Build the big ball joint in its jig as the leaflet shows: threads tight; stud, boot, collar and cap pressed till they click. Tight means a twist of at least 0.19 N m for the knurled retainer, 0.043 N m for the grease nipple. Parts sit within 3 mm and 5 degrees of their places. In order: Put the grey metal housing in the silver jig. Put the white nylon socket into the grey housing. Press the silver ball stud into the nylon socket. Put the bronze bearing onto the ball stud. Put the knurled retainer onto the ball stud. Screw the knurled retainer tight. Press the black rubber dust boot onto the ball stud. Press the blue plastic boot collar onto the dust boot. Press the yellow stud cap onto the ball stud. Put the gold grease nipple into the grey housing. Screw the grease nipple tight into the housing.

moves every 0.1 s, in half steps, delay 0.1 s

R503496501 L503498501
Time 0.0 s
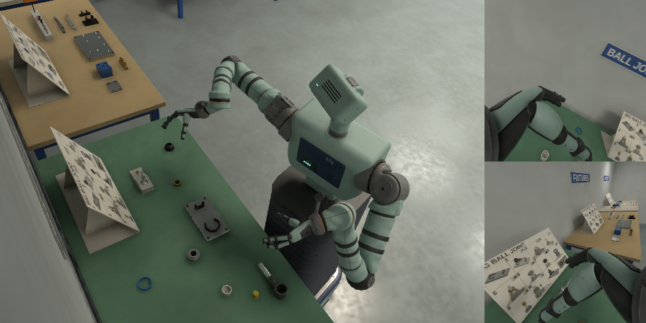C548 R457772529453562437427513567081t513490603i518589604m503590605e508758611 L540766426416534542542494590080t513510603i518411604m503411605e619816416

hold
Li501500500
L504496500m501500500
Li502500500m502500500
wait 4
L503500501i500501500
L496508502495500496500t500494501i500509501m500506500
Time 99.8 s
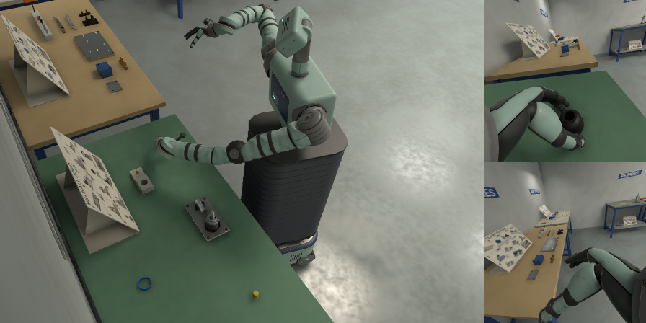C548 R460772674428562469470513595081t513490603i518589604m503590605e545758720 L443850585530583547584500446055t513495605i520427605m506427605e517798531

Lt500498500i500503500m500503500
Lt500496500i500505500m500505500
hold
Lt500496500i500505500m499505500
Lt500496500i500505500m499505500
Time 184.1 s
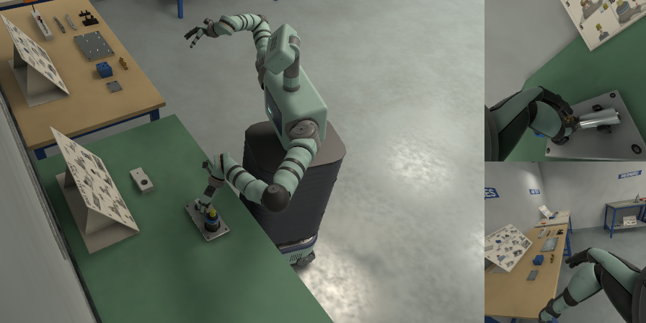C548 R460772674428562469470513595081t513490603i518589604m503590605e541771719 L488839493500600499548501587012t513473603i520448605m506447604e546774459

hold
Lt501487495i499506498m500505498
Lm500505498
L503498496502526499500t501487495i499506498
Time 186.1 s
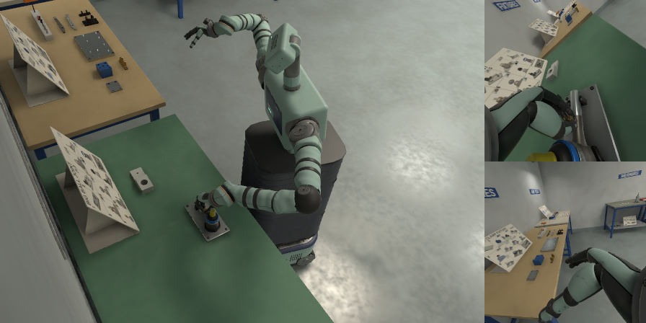C548 R460772674428562469470513595081t513490603i518589604m503590605e541770719 L488839493500600500587500451009t514472603i519450604m506449604e569766454

L501498502500496500500t500501499e496494500
L503498501499466498500
L503498501499436498500
L503498501500418500500t499502501i500498501m500499501e499528498
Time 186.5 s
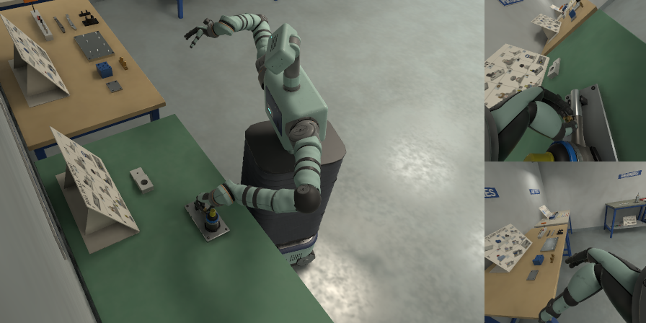C548 R460772674428562469470513595081t513490603i518589604m503590605e541771719 L488839493501600500592499461012t514473603i519449604m506447604e569765454

L502496499499406503500t499503502i500496501m500498501
L501496497499398503500t499503502i501497501
L499498498499396503500t500496500i500502500m500502500e431530514
L498496501498416501500t499498500i501500500m500501500
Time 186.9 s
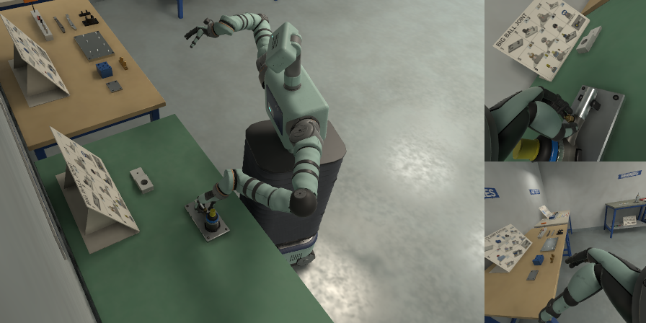C548 R461771674428562469470512595081t513490603i518589604m503590605e541770719 L489839493501600501596499529017t513475604i519446605m506446605e565771454

L501496502497458499500t499500500
L503496501497488499500
hold
Lt500496500i500504500m500504500
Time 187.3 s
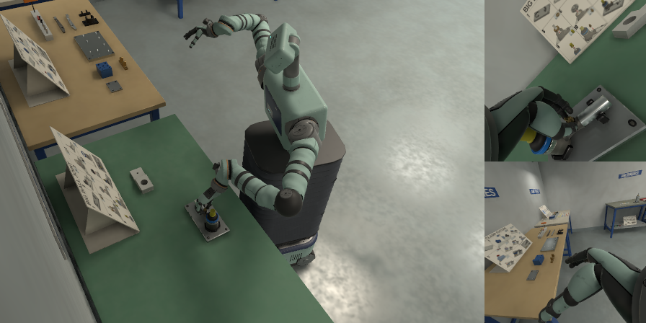C548 R460772674428562469470513595081t513490603i518589604m503590605e541771719 L488839493500600500578500563015t513474604i520446605m506447605e556774456

hold
Li500504500m500504500
L502498499t500496500i500504500m500504500
Lt500501500i500504500m500499500
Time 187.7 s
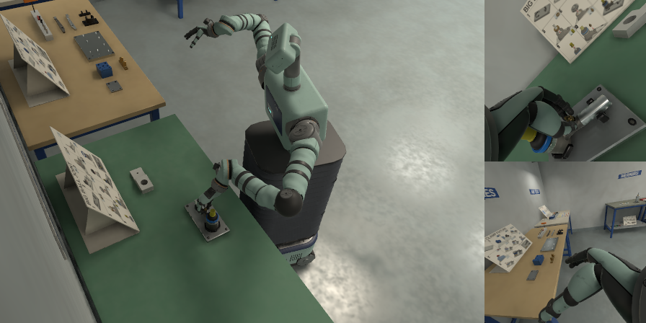C548 R460772674428562469470513595081t513490603i518589604m503590605e541770719 L488839493500600500578500563009t513472605i520450605m506450605e556774456

Li500505500m500499500
Li499505500
Lt500493498i499502499m500504499
Lt501489497i498503498m499505498
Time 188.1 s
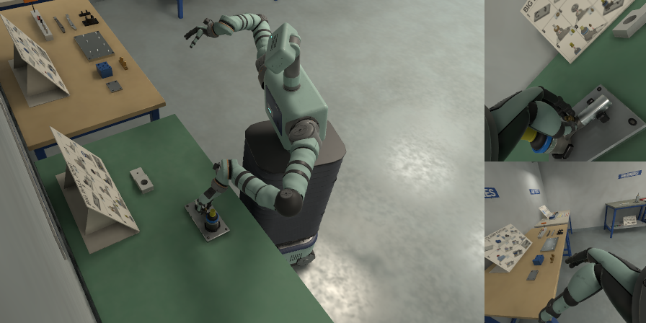C548 R460772674428562469470513595081t513490603i518589604m503590605e541771719 L488839493500600500578500563008t513473605i521453606m506450605e556774456

hold
L502498499500520500500t501489497i499504498m499505498
L502498499500560500500t501488496i499506497m500506497
L504498498502592499500t501486495i499507497m500507497
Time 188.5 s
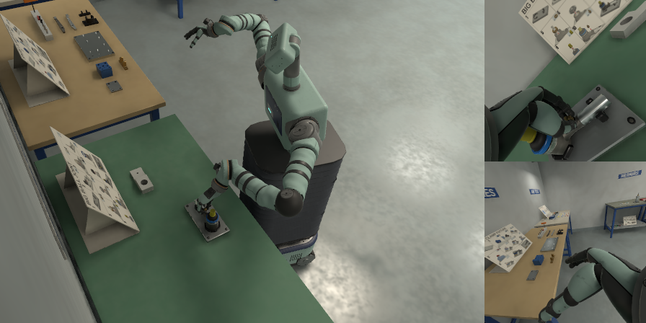C548 R460772674428562469470513595081t513490603i518589604m503590605e541771719 L488839493500600500581500558005t513470604i520453605m505451605e558774455

L504500498502604499500t501484495m500508497
L504498500501602502500t501483493i498507497m500509496
L503498501501592502500t501483493i498508497
L500498500501580502500m500510495
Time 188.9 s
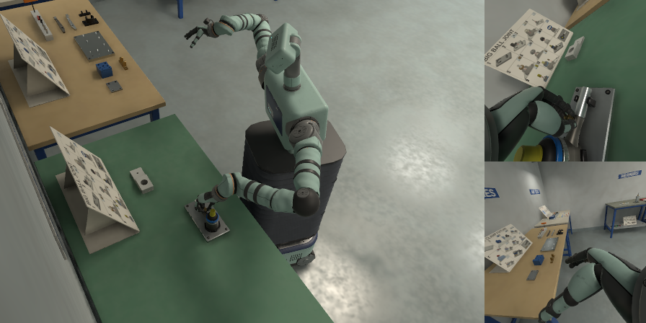C548 R461771674428562469470513595081t513490603i518589604m503590605e541771719 L489839493501600499599499489004t514469604i520453605m505451605e569768453

L497496499501552502500t500484494
L498496501503522501500t500486495i498507498m499509496
Lt500494498i499503499m500503499
L500496500501498502500t500499500i500499500m500499500
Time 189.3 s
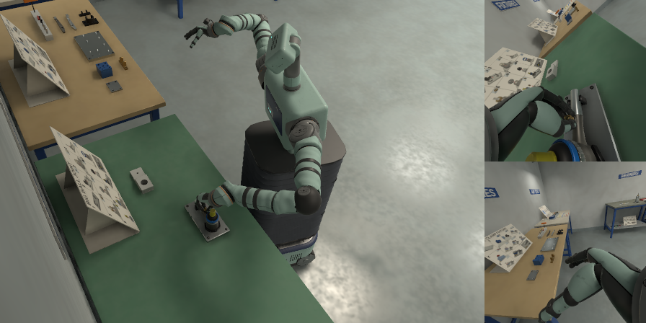C548 R460772674428562469470513595081t513490603i518589604m503590605e541770719 L488839493500600500587499451004t513469604i520454605m505451605e569767453

Lt500501500i500498500m501498500
L500498500500500500500i500498500m500497500
Lt500501499i500497500m500497500
Lt500503499i500495500m500495500
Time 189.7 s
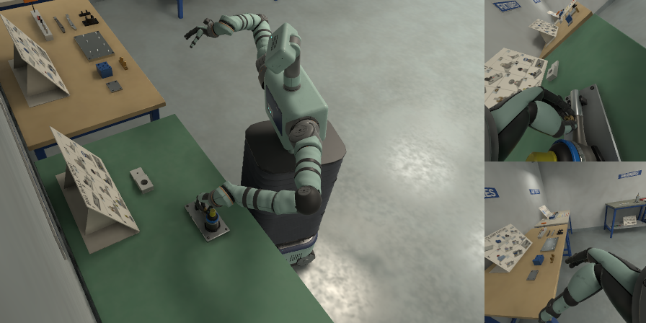C548 R460772674428562469470513595081t513490603i518589604m503590605e541770719 L488839493500600500587500451008t513472605i520452605m505449605e569767453

L503496501t499506500i500494500m500495500
Lt499506500i500495500
L503496501500498500500t499504500
L503498501499472498500t500501500i500498500
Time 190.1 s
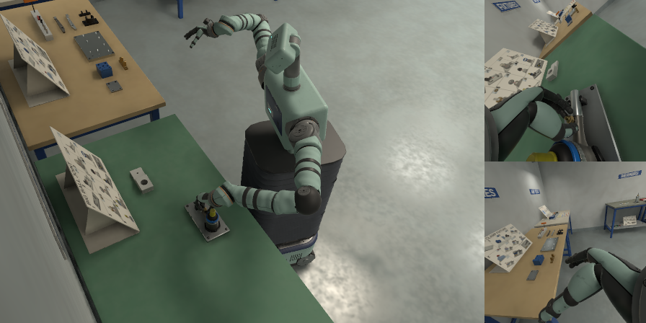C548 R460772674428562469470513595081t513490603i518589604m503590605e541770719 L488839493500600500587500451019t513477604i520446605m505444605e569767453

L503500501499440498500
L503498501500422500500
L501496502499410503500
L500496500499400503500e459520504
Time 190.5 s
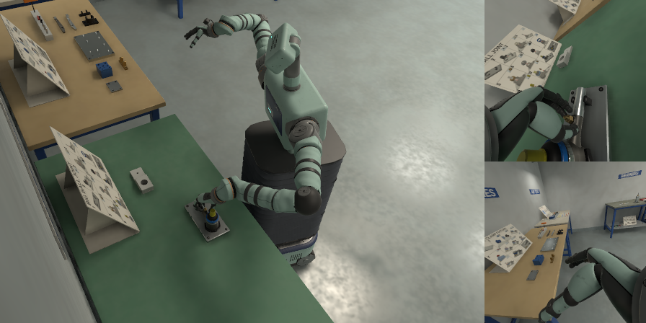C548 R460772674428562469470513595081t513490603i518589604m503590605e541770719 L489839493502600500599498487021t513478604i520444605m505443605e569767453

L500496500498396501500
L500496500498396501500t500497500i500502500m500503500
L500496500498396501500i500501500m500502499
L503498501497410499500t500500501i500499500m500501500
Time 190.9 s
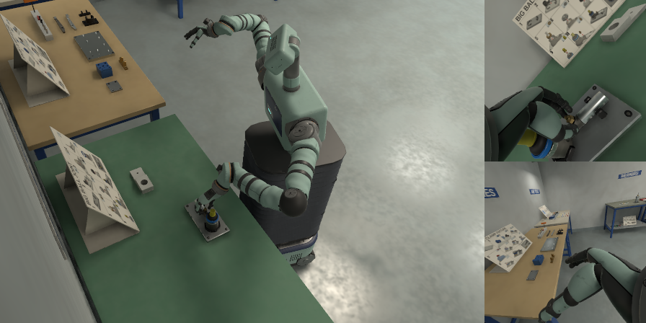C548 R460772674428562469470513595081t513490603i518589604m503590605e541771719 L488839493500600501580499560020t513477604i520444605m505444605e557773455

L504496503496452497500t500499500i499500500m500501500
L504496503496486497500t501492498i499504499m500504499
L504498500t500499500i500502500m500501500
L504498498500500500500t500496499m500501499
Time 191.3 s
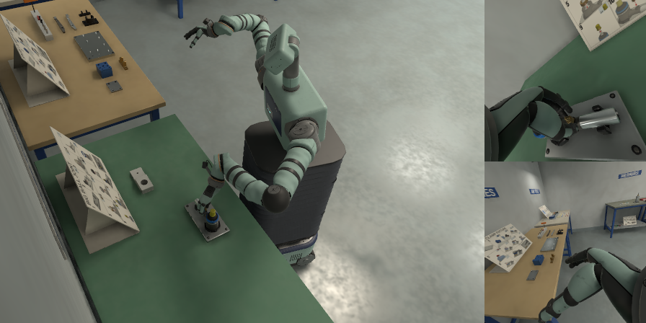C548 R460772674428562469470513595081t513490603i518589604m503590605e541771719 L488839493500600500549500587016t513474604i520445605m505446605e546774459

Lt500492498i500502500m500503499
Lt501484494i499506498m500507497
Lt501484494i499507497m500507497
Li499506498m500506498
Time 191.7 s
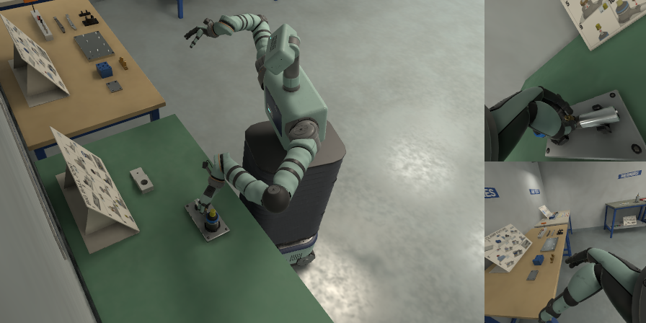C548 R460772674428562469470513595081t513490603i518589604m503590605e541771719 L488839494500600500549500587007t513469603i520449604m505450603e546774459

L501498497
L501498497500512500500t502486495
L501498497500550500500
L502498499502586499500t502485495
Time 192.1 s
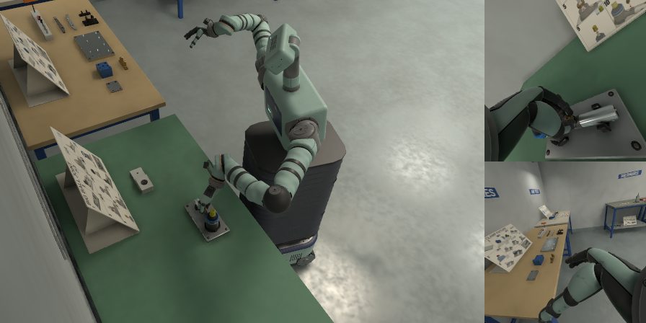C548 R460772674428562469470513595081t513490603i518589604m503590605e541771719 L488839494500600500556500583005t513469603i519450604m505452603e547774459

L502498499500602500500e585476473
L501498497501606502500
L500500500502606499500
L501500502500602500500
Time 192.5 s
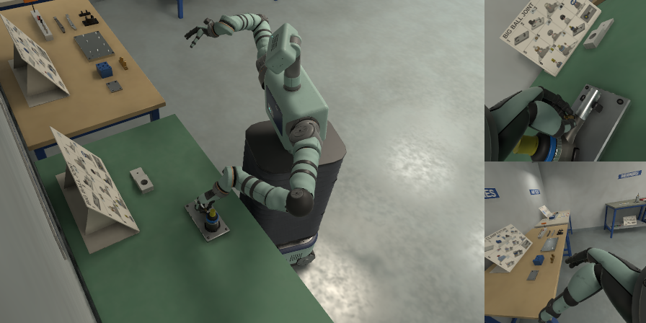C548 R461771674428562469470513595081t513490603i518589604m503590605e541771719 L489839493501600500598499521004t514468603i519450604m505452603e564771454

L501498502501592502500
L501498502503584501500
L499498503504560503500
L497496504502526504500
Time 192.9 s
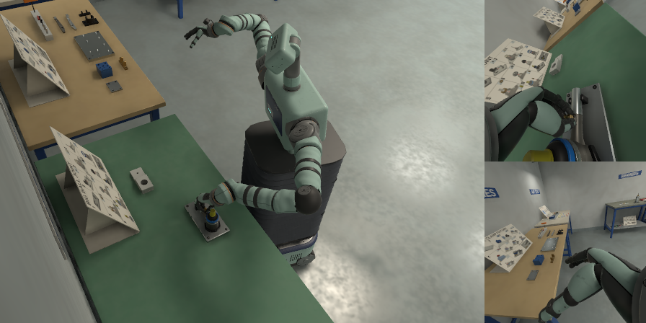C548 R460771674428562469470512595081t513490603i518589604m503590605e541771719 L489839493501600499590499457004t514467603i519450604m505452603e569766454

L500496504501508502500t500494497i500502499m500502499
Lt499500500i500499500m500499500
Lt500501500m500499500
L500498504500498500500t500501500i500498500m500498500
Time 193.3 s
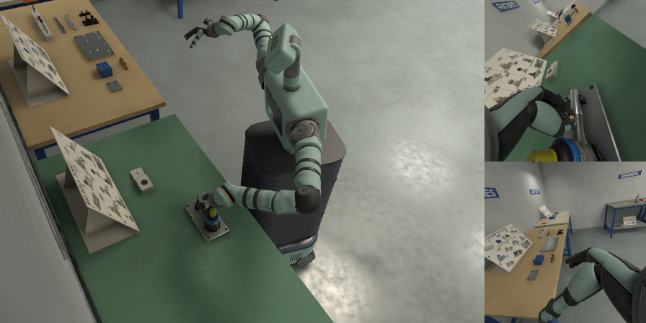C548 R460771674428562469470512595081t513490603i518589604m503590605e541771719 L488839493500600500587500450006t514469604i520449604m505451603e569766454

Lt500501500i500497500m500497500
Lt500502499i500497500m500496500
L501496502i500499500m500496500
Li500501500m500498500
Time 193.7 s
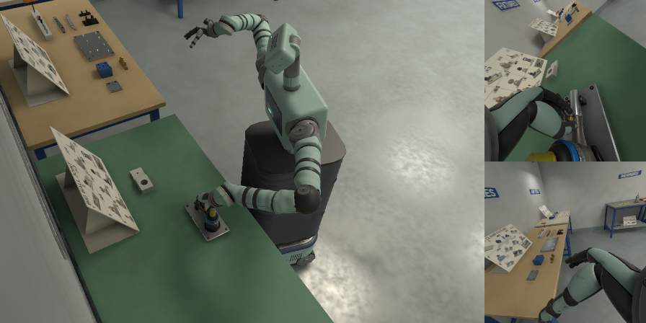C548 R460772674428562469470513595081t513490603i518589604m503590605e541771719 L488839493500600500587500451012t514472604i520446604m505448603e569766454

L502496499500494500500m500500501
L503498501500464500500m500501500
L503500501500434500500
L503498501500418500500t499503501i500499501m500499501
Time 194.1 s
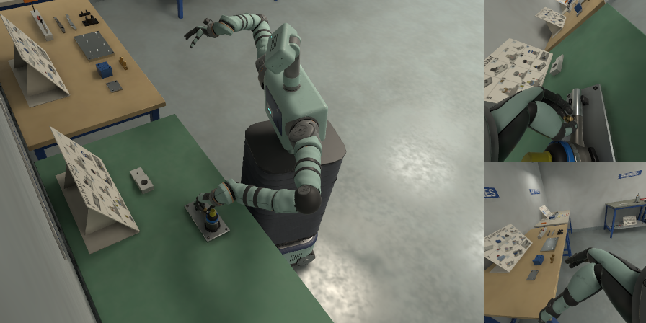C548 R460772674428562469470513595081t513490603i518589604m503590605e541771719 L488839493501600500595499469012t514472603i520447604m505447604e569766454

L503496501498406501500t499504501i500498501m500498501
L500496500498398501500t499504501i500497501m500497501
L500496500499396503500m500498501e431526514
L500496500498396501500t500499500i501500500m500500501
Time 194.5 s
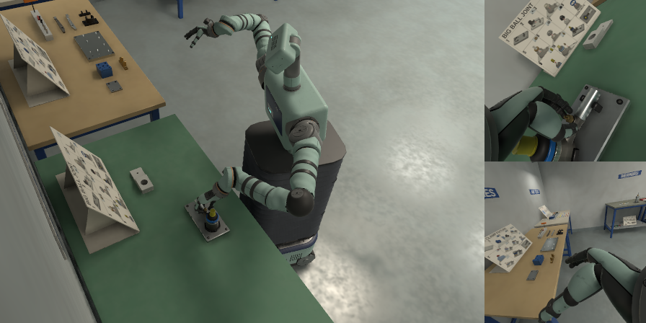C548 R460771674428562469470513595081t513490603i518589604m503590605e541771719 L488839493501600501592499539018t513476604i520445605m505445605e564770454

L500496500497396499500t500493498i500504499m500503499
L503498501497420499500t500499500i500501500m500501500
L503498501497464499500t500493499i499503500m500503499
Lt501488497i499505499m500505498
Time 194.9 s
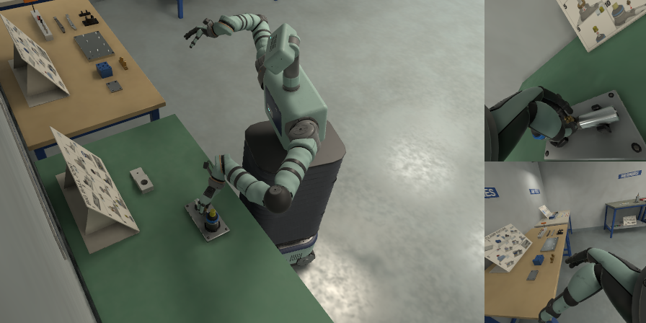C548 R460772674428562469470513595081t513490603i518589604m503590605e541771719 L488839493499600501549500587014t513473603i520447605m505446605e548774459

Lt502484495i499508498m500507497
L504496498497500499500t501490497i500504499m500504499
Lt501487495i499506498m500505498
L501498497500522500500
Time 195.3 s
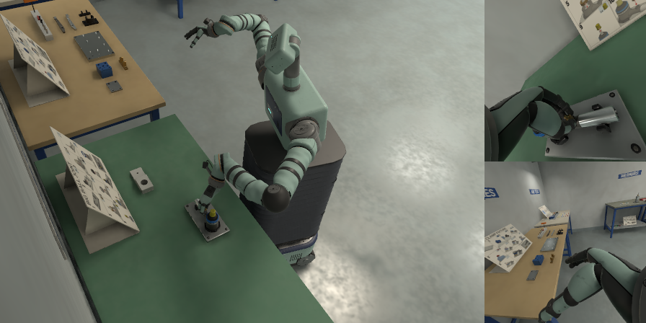C548 R460772674428562469470513595081t513490603i518589604m503590605e541771719 L488839494500600500549501587006t514469603i520450604m505450604e546774459

L501498497502564499500t500486495i499506498m500506498
L504498498502594499500e583486470
L504498498500604500500
L504498498500606500500t500485495m499507498
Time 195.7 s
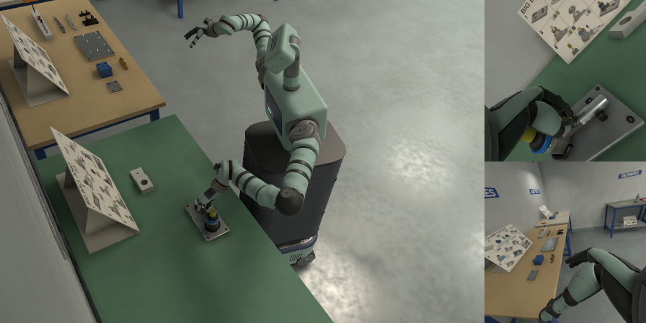C548 R460771674428562469470513595081t513490603i518589604m503590605e541771719 L488839494501600500585499552004t514468603i519452604m506451604e557773456

L502500499502606499500t500486494i499505498
L502500499503600501500
L502500499503588501500
L502498499501578502500
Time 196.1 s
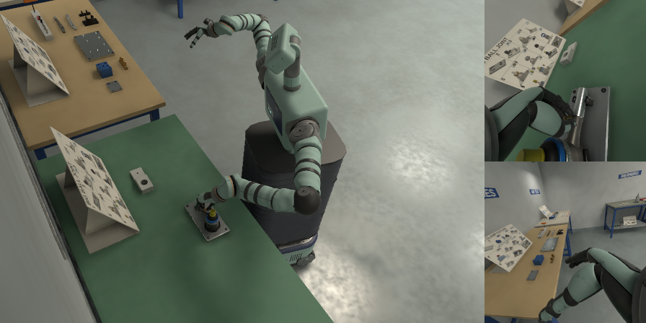C548 R460772674428562469470513595081t513490603i518589604m503590605e541771719 L489839493502600499598498479004t514468603i519452604m504452603e569767453

L500498500502550504500
L498498501502520504500t499488496i500504499m500505499
Lt499495499i500502500m500501500
L500498500500500500500t499500500i500499500m500499500
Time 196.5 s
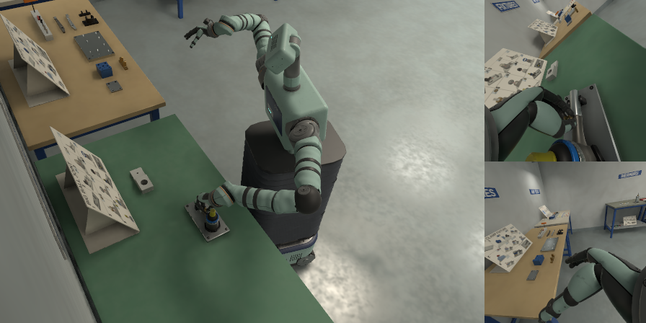C548 R460771674428562469470513595081t513490603i518589604m503590605e541771719 L488839493500600500587500450004t515469603i519452604m504452604e569766454

Lt500501500i500498500m500498500
Li500498500m500498500
Lt500501499i500497500m500497500
Lt499502499m500497500
hold
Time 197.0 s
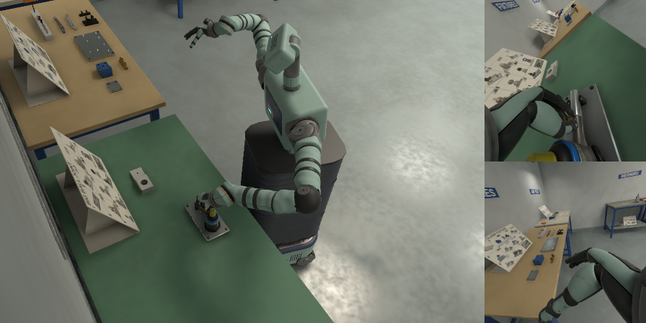C548 R460772674428562469470513595081t513490603i518589604m503590605e541771719 L488839493500600500587500451009t515471604i519450604m504450604e569766454

L503496501500496500500
L503498501500468500500
L503498501500438500500t500502500i500499500m500499500
L503498501500422500500t499503501i500498501m500498501
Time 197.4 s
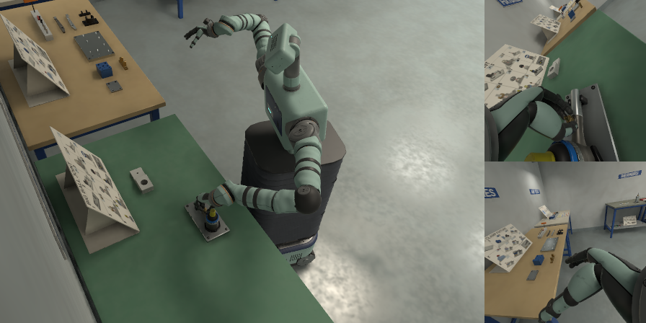C548 R460772674428562469470513595081t513490603i518589604m503590605e541771719 L488839493501600500592499460013t514473603i519448604m504447604e569766454

L501496502501418502500t499503501i500497501m501497501
L500496500499416503500t499503501e464518505
L500496500498416501500t499500501i501500501m501500501
L500496500498416501500t499497500i500501500m500501500
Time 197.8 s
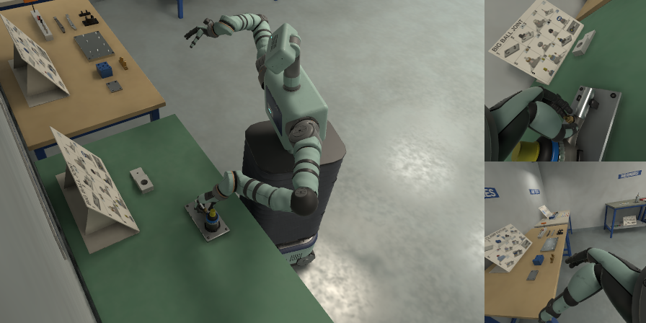C548 R460771674428562469470513595081t513490603i518589604m503590605e541770719 L488839493500600500598500520018t513476604i519445605m505445605e566769454

L503498501500418500500t499499500i500501500m500501500
L503498501499444498500t500499500m500501500
L503498501497478499500
hold
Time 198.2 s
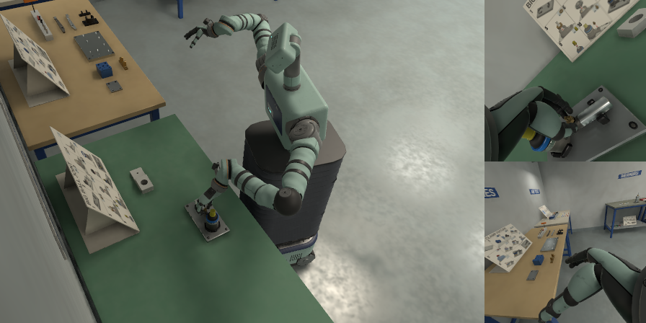C548 R460772674428562469470513595081t513490603i518589604m503590605e541770719 L488839493500600501573500568016t513475604i520446605m505446605e555773456

Li500502500m500502500
Lt500496500i500505500m500505500
Lm500505500
L502498499t500496500i500505500m500505500
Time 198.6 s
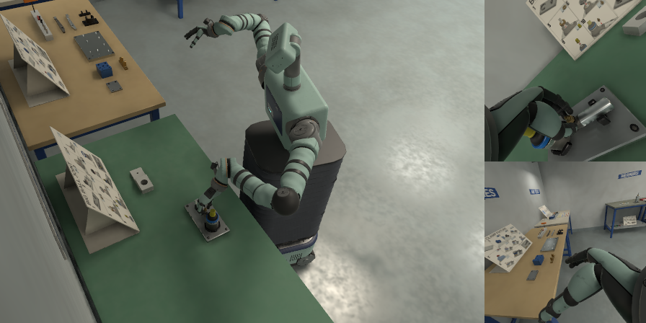C548 R460772674428562469470513595081t513490603i518589604m503590605e541770719 L488839493500600500572500570014t513474604i520448605m505448605e554773457

Lt500496500i500505500m500505500
Lt500501500i500505500m500500499
Lt500498499i500502499m500502499
Lt501490497i499504498m499505497
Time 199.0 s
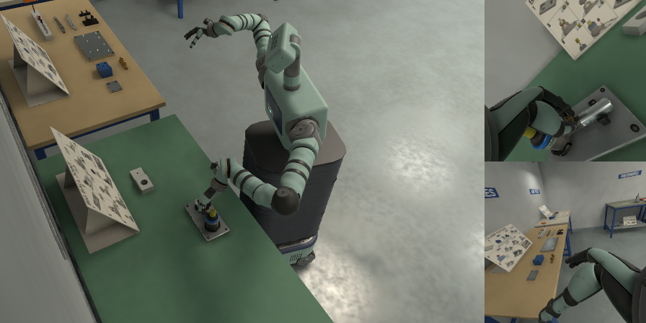C548 R460772674428562469470513595081t513490603i518589604m503590605e541770719 L488839493500600500572500570007t513472605i520453606m506451606e554773457

Lt501485495i499506497m499508497
hold
L502496499500502500500
L502498499500530500500
L502498499500562500500e547484486
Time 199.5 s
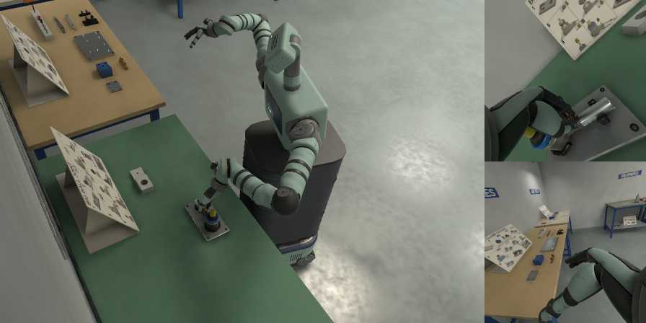C548 R460772674428562469470513595081t513490603i518589604m503590605e541770719 L488839493500600500572500569005t513470604i520454605m505452605e554773457

L503498501500580500500t501485495i498506498m500508496
L502498499500584500500t501484494i498507497m500509496
L502498499502584499500t501483493i498508497m500510495
L503498501502586499500
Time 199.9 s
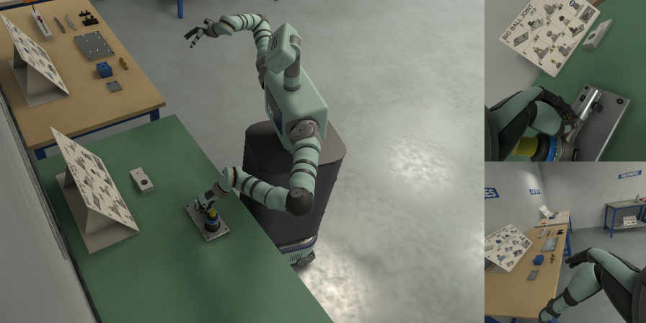C548 R461771674428562469470513595081t513490603i518589604m503590605e541770719 L488839493501600499598499522004t514470604i520454605m505452605e565769454

L503498501503584501500
L501498502503580501500i497509496
L499496503501556502500
L500496504501524502500t500486494m500507496
